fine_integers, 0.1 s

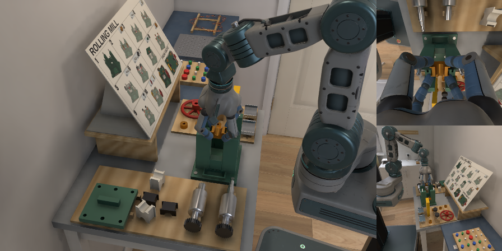R 396 85 160, 2 -14 -99, 82 -56 9, 42, tips 0 -29 157, 30 0 157, 0 31 157, -31 0 157. Base. Camera 156 875 849, 30 -71 -63, -92 -39 0
39564,8497,15974,26640,14034,-715,4162,0,-2933,15671,3007,0,15694,0,3128,15664,-3145,0,15698,0,0,0

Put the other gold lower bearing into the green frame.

39571,8518,14465,26670,14042,-592,2693,0,-2281,15407,1911,0,15252,200,2123,15256,-1989,0,15263,1,0,-5
